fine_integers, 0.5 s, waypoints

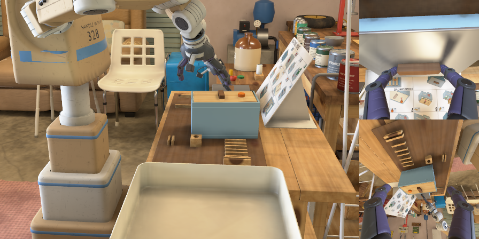R 467 -231 266, 15 52 -84, -96 28 0, 125, tips 0 -71 146, 0 70 146. L 567 312 73, 58 0 -82, 0 100 0, 87, tips 0 51 146, 0 -52 146. Base. Camera 498 -1470 608, -8 93 -35, 100 8 0
46699,-23111,26608,-15866,21112,4688,12484,0,-7116,14606,0,7028,14637,56734,31206,7314,11,25288,2,8658,0,5133,14617,0,-5185,14630,0,0,0

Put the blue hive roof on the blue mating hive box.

46702,-23153,26599,-15865,21111,4694,12495,0,-7070,14608,0,7049,14612,56692,31115,7384,19,25304,-9,6896,0,2747,14461,0,-1065,13957,3,11,-4
